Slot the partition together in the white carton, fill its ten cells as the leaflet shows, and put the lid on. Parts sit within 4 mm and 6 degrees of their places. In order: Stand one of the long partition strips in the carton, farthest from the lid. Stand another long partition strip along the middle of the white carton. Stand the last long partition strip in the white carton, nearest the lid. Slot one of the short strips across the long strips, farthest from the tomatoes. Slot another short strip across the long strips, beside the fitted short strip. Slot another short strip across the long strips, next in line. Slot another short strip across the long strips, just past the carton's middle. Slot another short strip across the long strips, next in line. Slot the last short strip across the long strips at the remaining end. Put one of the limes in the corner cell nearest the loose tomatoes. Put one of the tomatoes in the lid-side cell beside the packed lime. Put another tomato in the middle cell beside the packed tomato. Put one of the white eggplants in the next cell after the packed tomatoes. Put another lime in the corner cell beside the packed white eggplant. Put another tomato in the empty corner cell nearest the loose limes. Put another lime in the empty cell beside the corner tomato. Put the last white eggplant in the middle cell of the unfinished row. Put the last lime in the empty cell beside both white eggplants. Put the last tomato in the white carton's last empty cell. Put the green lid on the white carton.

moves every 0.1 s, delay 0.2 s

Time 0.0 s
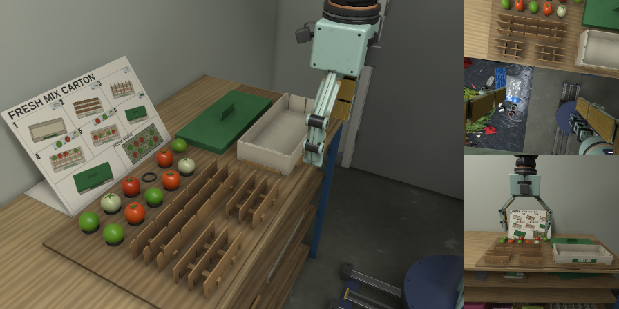C535 R548602410500600500548500588176e634442438

hold
R500503500
R500509500e500509500
R500518500e500518500
R501525500e499523500
R500526500e498523499
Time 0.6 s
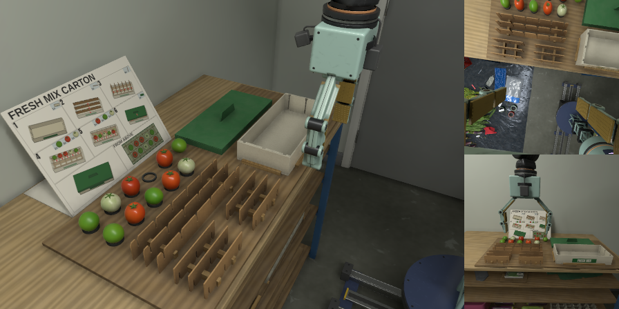C535 R548605410500600500548500588176e634443438

R500523500e499522500
R500521500e500521500
R500520500e501520500
R500517500e502519501
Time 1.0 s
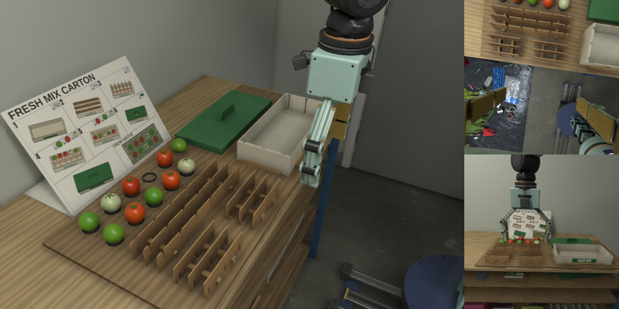C535 R548615410500600500548500588176e633453438

R500510500e503514501
hold
hold
hold
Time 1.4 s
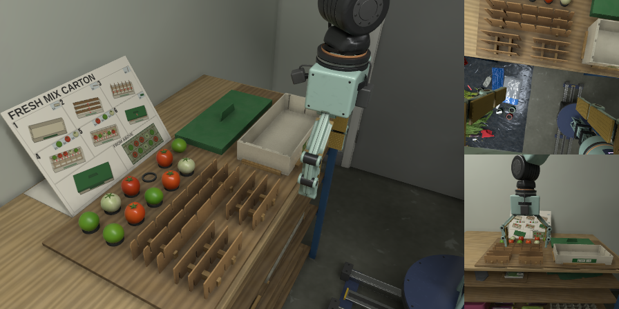C535 R548621410500600500548500588176e634461438

hold
hold
B504500500
B514500500
B527500500
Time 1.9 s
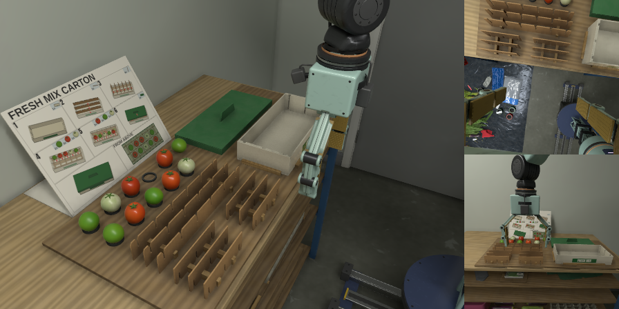C535 R548621410500600500548500588176e634461438

B539500500
B548500500
B555500500
B560500500
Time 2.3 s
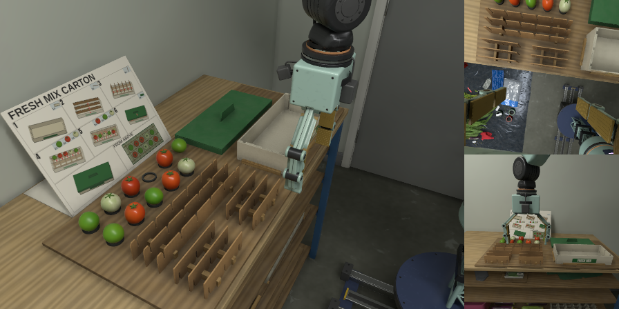C535 R540621415499600500548500588176e626461443

B561500500
B560500500
B555500500
B548500500
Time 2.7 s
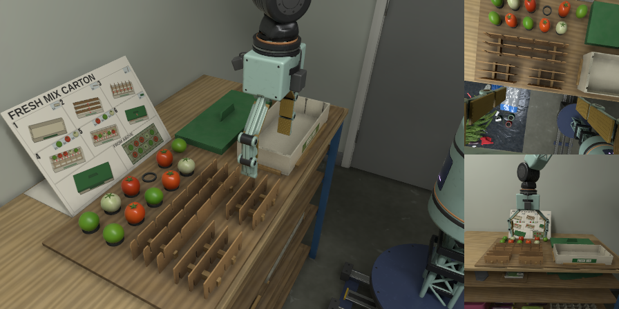C535 R518621427500600500548500588176e604461455

B538500500
B527500500
B515500500
hold
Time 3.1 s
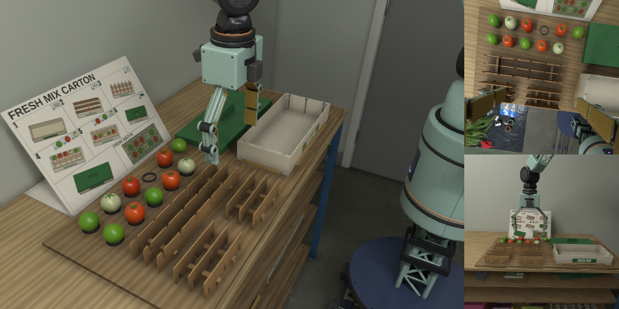C535 R499621437500600500548500588176e585461465

hold
hold
hold
hold
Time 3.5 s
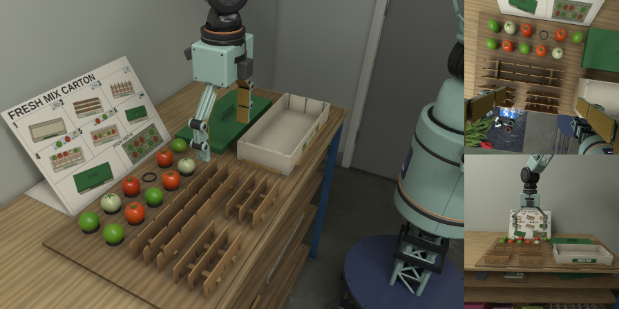C535 R496621439500600500548500588176e582461467

R499503498500506500460
R497506496500513500460
R496508494500517500460
R496508493500518500460
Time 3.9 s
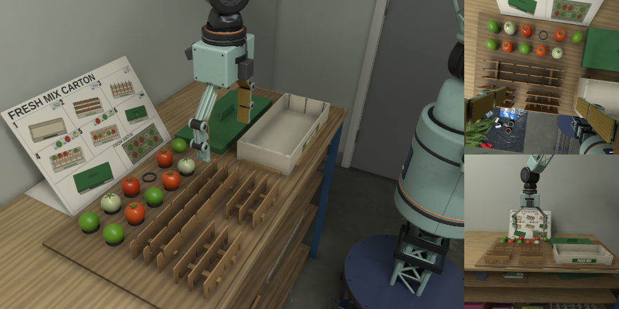C535 R496621439500600500551500586176e582461466

R495508493500518500460
R495508494500518500460
R495508494500518501460
R496508494500518501460
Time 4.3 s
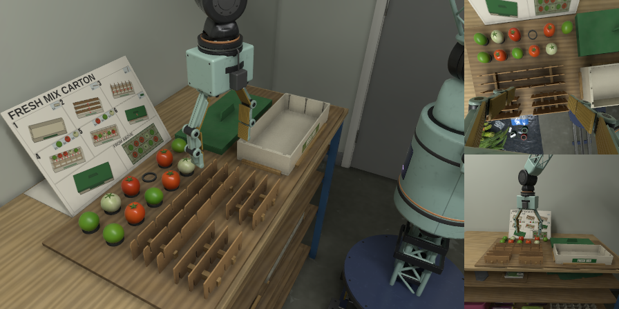C535 R494625436501600500572499570136e579464464

R496508494500517501460
R496508494499517500460
R496508493499518500460
R495508493500518501460
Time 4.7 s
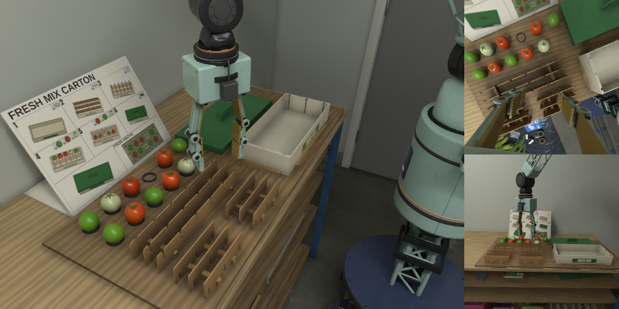C535 R492628433500600501588500548082e576466462

R495508493500518501465
R496508494500518500500
R496508494500518500500
R496507493499518501500
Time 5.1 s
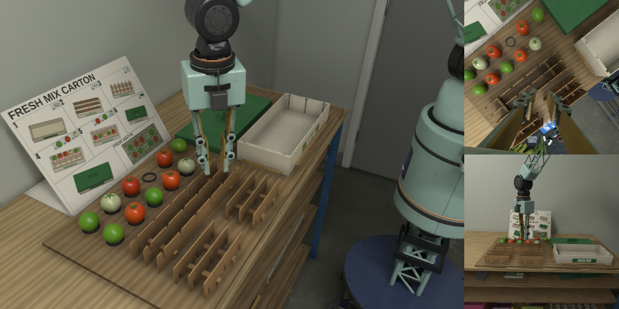C535 R490632430500600500597500522024e573469460

R496507493499518501500
R496508494500518500500
R495509493500518500500
R495508493500518501500
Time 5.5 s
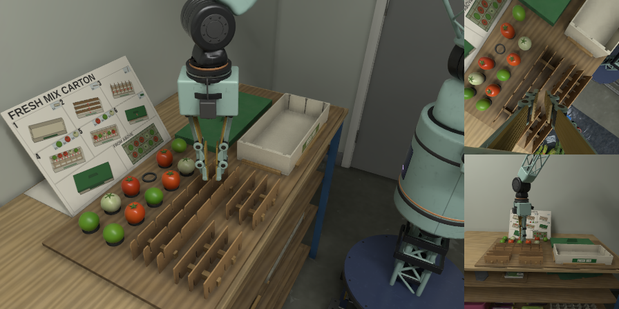C535 R489635428500600500600500495018e571471458

R496507494500517501500
R496507493500517500500
R495508493499515500500
R494508492499512501500
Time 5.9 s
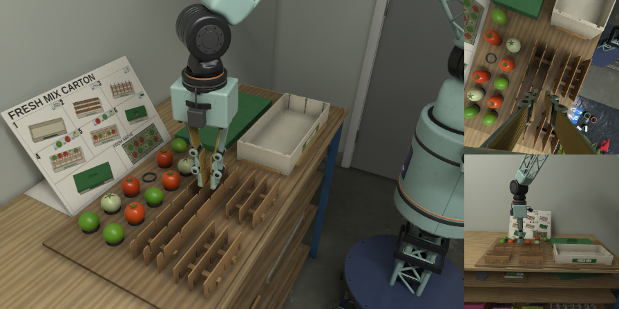C535 R487638425500600500595500469018e568474456

R494507492500507501500
R495507492
R497506495
hold
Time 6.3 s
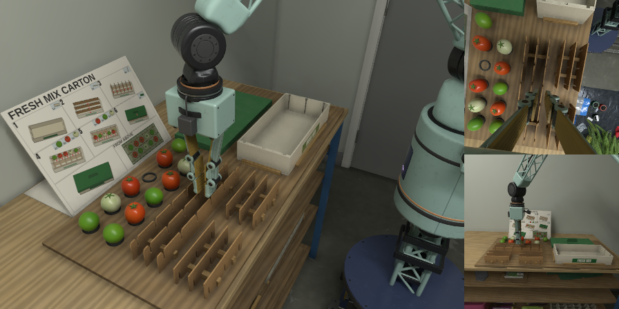C535 R484642422500600500588500452018e565478453

hold
hold
hold
hold
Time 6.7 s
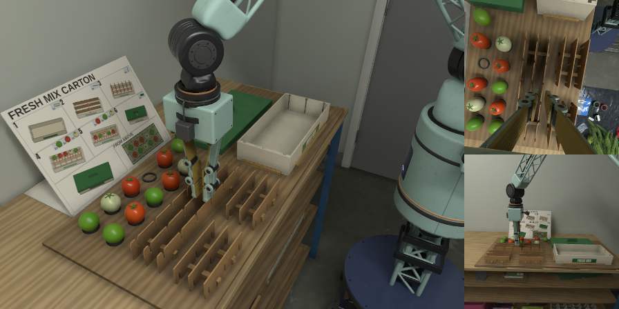C535 R483643420500600500588500452018e564479452

hold
R500503500
R501507499
R501514499
R501517499500501500500
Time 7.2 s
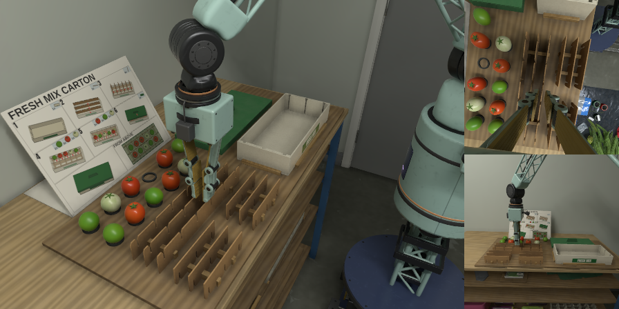C535 R483644420500600500588500452018e564479452

R500516500
R500513500
R500509500
R500506500
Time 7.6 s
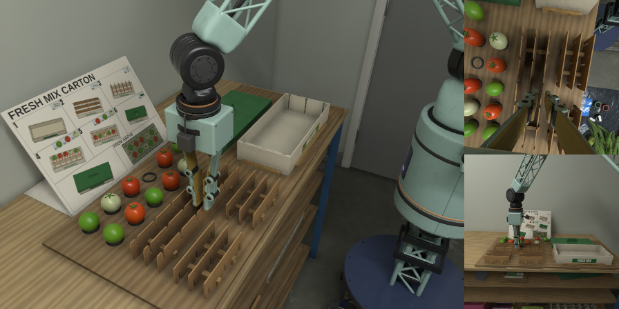C535 R484650420500600500587500451018e562482451

R500503500
R500501500
hold
R500499500500500500482
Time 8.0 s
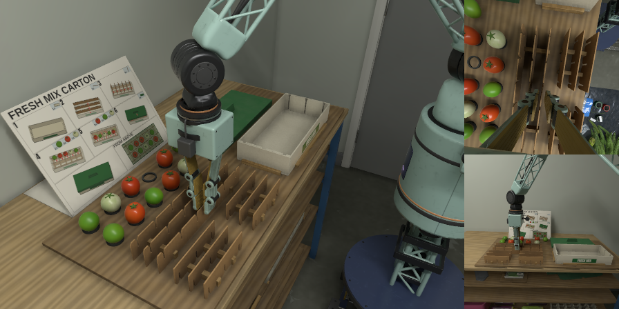C535 R484653420500600500587500451018e560484451

hold
hold
hold
hold
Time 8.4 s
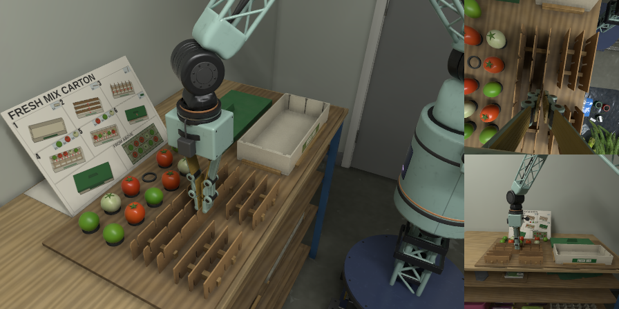C535 R484653420500600500587500451003e560484451

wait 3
R500492500
R500482500
R502466502
R505458506
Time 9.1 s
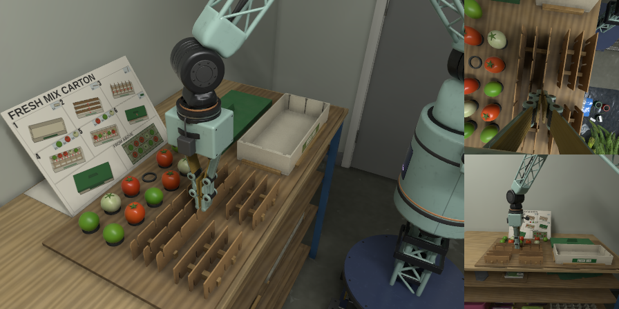C535 R484651420500600500587500451002e561483451

R515459518
R525468529
R532479537
R534487541
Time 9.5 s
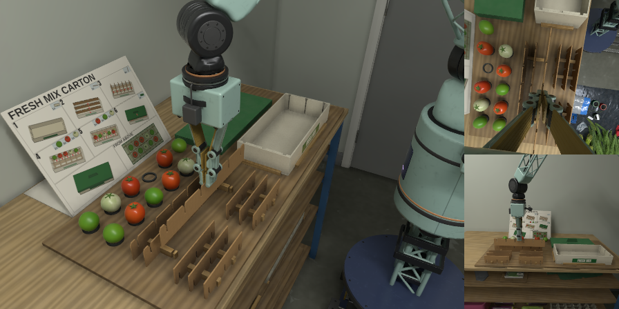C535 R488634425499600500587501451002e570473456

R536494543
R537498544502500497500
R536500543
R536500543
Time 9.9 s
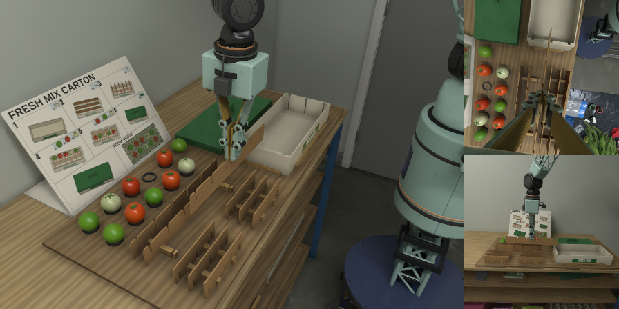C535 R503629442498600499587501451002e582461466

R537500543
R536500543
R536501543502500498500
R537501543
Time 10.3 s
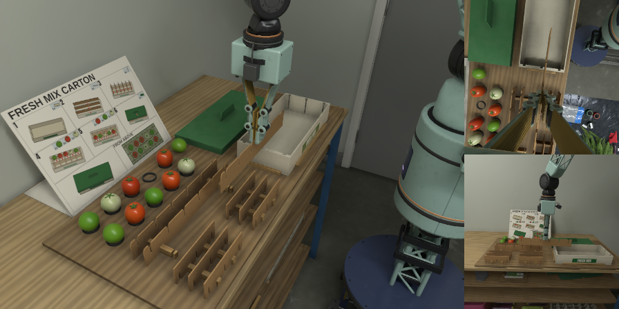C535 R518629461499600499587501451002e591454476

R536501543503500498500
R536500543
R536500543
R537500543
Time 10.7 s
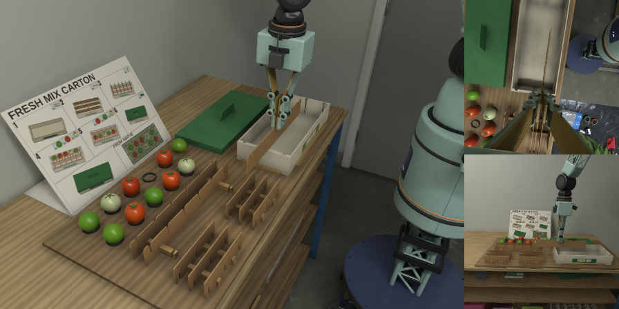C535 R534629479499600500587501452002e600448486

R537501543
R536501542
R533504538503500498500
R527508531
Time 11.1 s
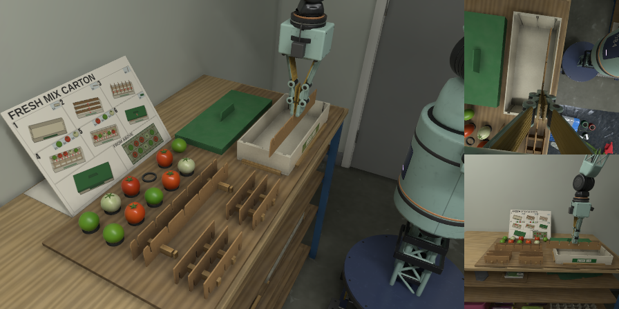C535 R549629497499600500588501452002e609444495

R517511520
R507511509
R502508502
hold
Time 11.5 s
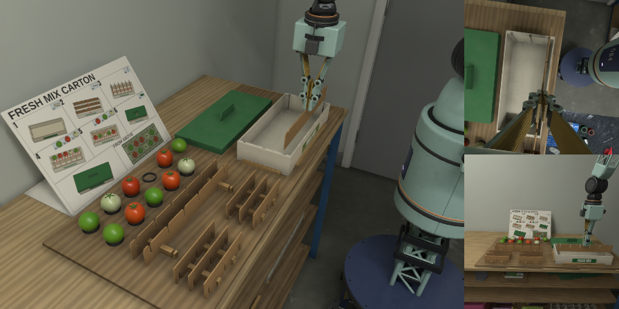C535 R559632508500600501587501451002e613442501

hold
hold
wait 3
R500504501
R500507500
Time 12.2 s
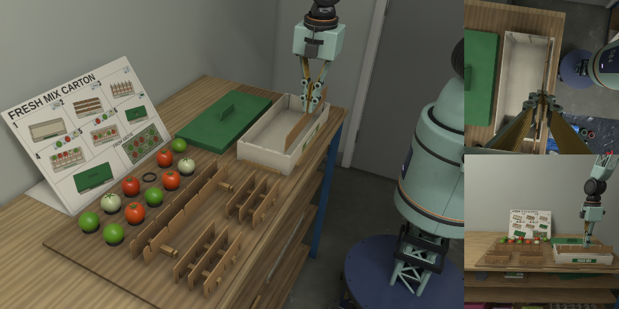C535 R559634508501600502588500452002e610443501

R499507500
R499505499499500500500
R500505500498500501500
R500506500
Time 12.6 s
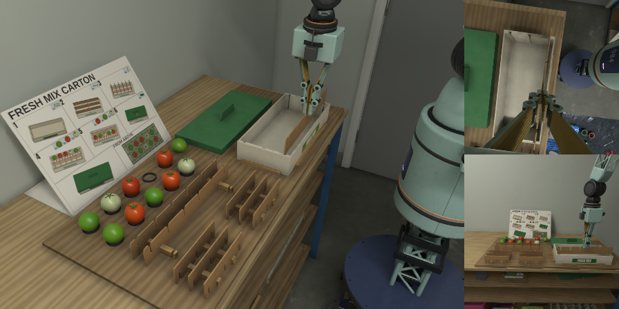C535 R559636508501600502587500452002e608444501

R501508501499500501500
R500511501
R500515501
R500519500
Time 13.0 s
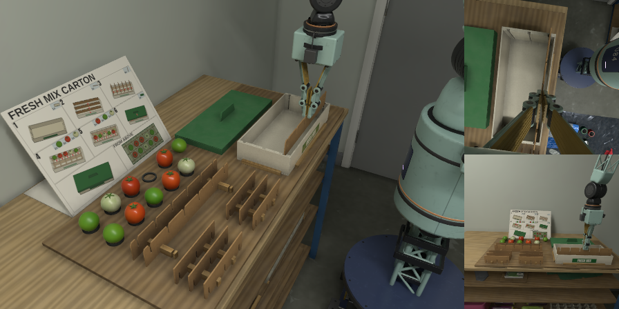C535 R559639508500600500587500452002e605446503

R500520500
R500517500
R500513500
R500509500
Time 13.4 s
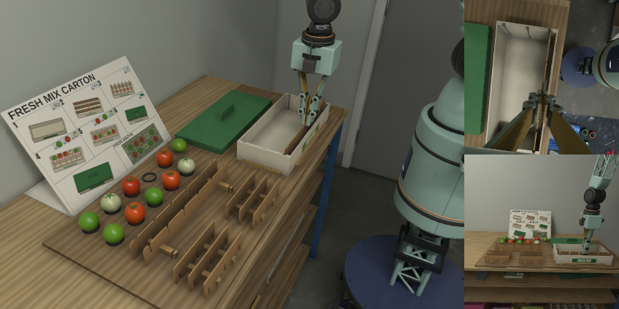C535 R559646508501600500587500452002e596450504

hold
R500501500
hold
hold
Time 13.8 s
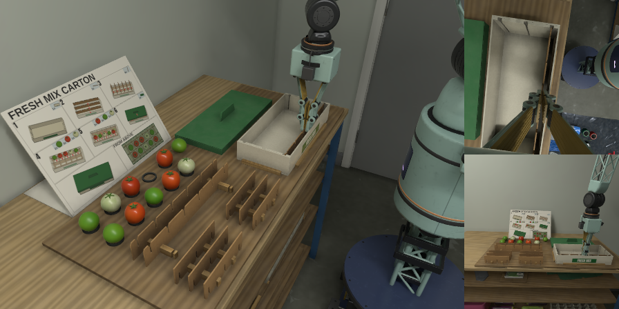C535 R559650508500600500587500452002e591452504

R499500501
R498500501500500500510
R498501501500500500506
hold
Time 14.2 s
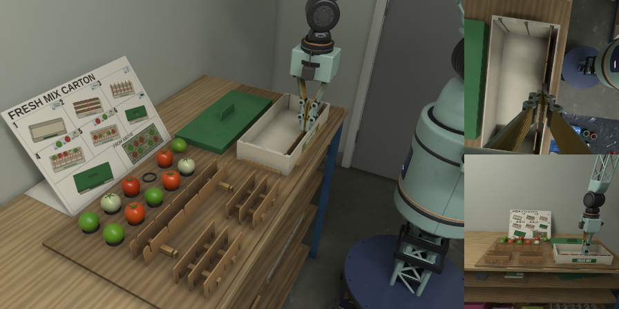C535 R559650509500600500588500452002e591452504

hold
hold
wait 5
R500493500
R498484498500500500507
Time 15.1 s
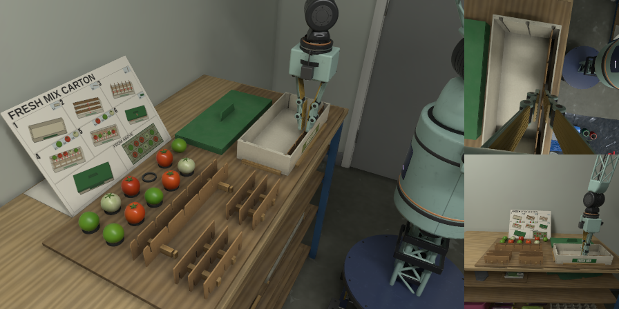C535 R558650509500600500588500452012e591452505

R490477489
R479478477
R468486467500500500500
R462494461
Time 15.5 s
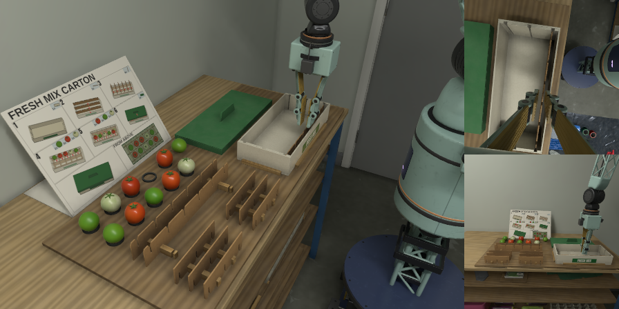C535 R556644507500600500588500452019e597449503

R459499458
R460500458
R460500458
R459501457
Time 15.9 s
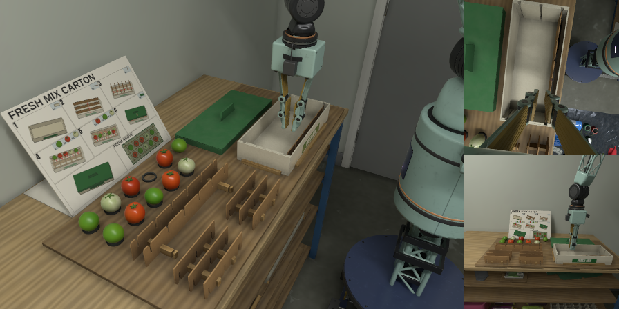C535 R541640492501600502587500451019e595450492

R459501457498500502500
R459501458
R459501458
R459500458
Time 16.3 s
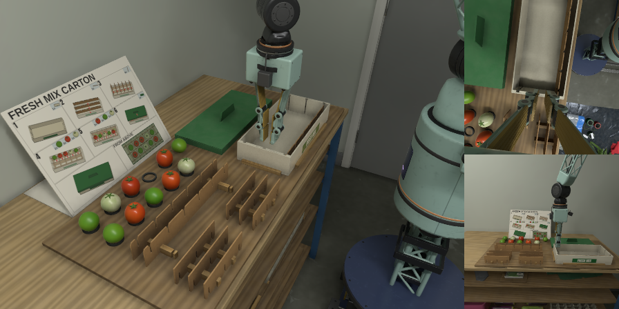C535 R524640474501600502587500451019e586456482

R459501457
R459501457499500502500
R460501458
R459501457
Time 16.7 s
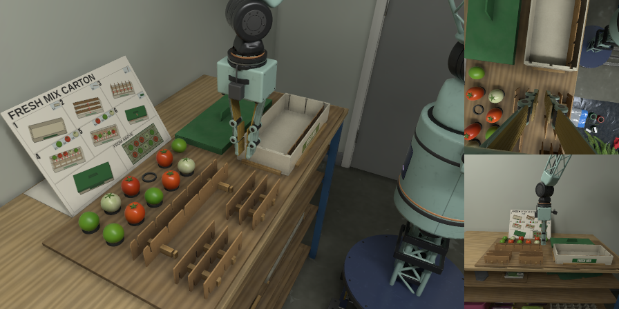C535 R507640457501600502587500451019e578463472

R459501458
R460502458
R464503462498500503500
R468505467
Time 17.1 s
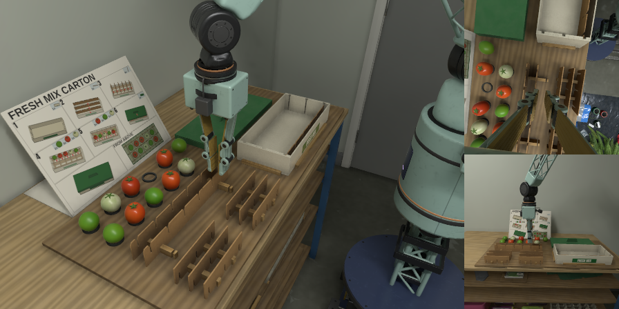C535 R490640439501600503587501451019e569472462

R479507478
R489509488
R496506496
hold
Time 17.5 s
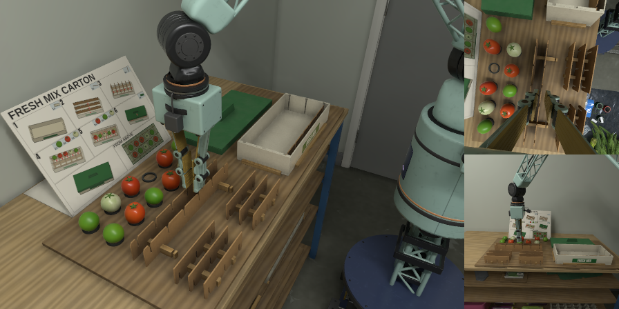C535 R477642426500600502587501451019e562481455

hold
hold
hold
hold
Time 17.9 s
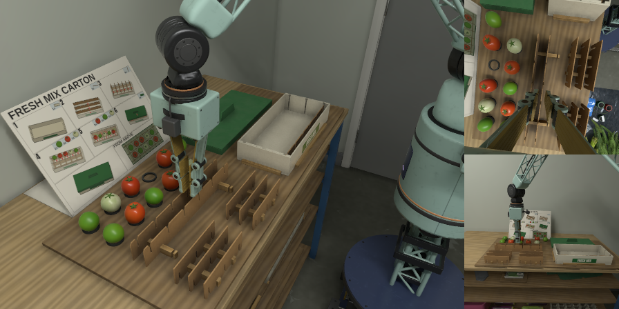C535 R476643425498600501587502451019e561481454

hold
R500504500
R500508499
R500513499
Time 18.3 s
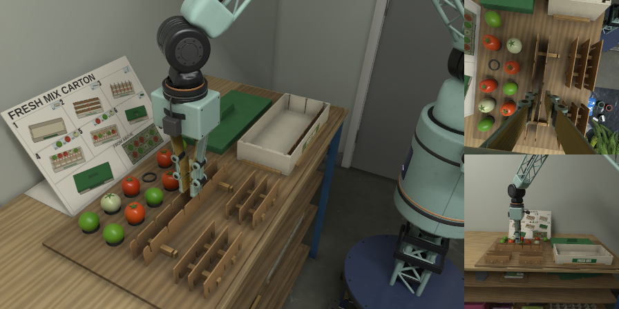C535 R476643425498600501587502451019e561481455

R501516499
R501516500
R500513500
R500508500
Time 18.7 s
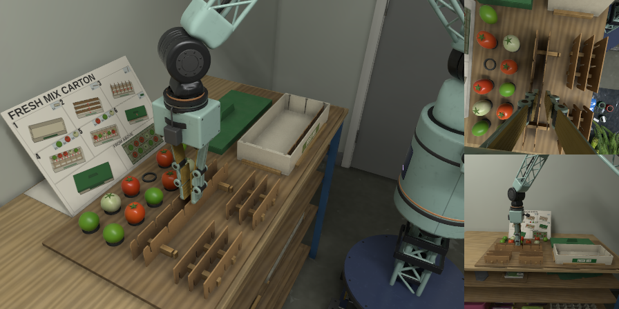C535 R476649424498600501587502451019e559484454

R500506500
R500503500
hold
hold
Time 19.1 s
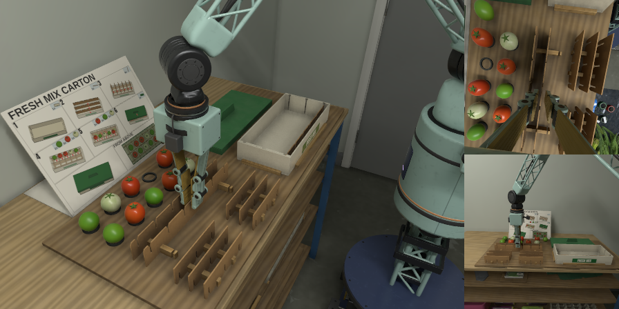C535 R476653424498600501587502451019e557486453

R500500500500500500482
hold
hold
hold
hold
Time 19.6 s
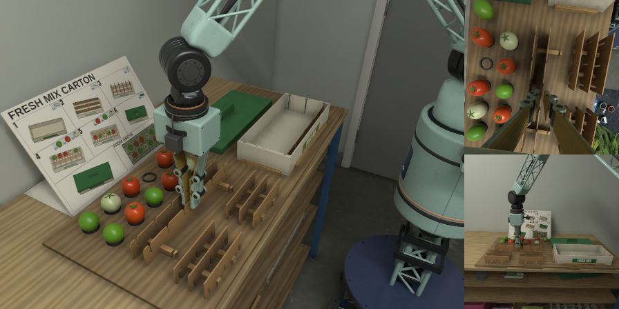C535 R476653424498600501587502451005e557486453

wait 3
R500492500
R501482500
R502467502
R504458506
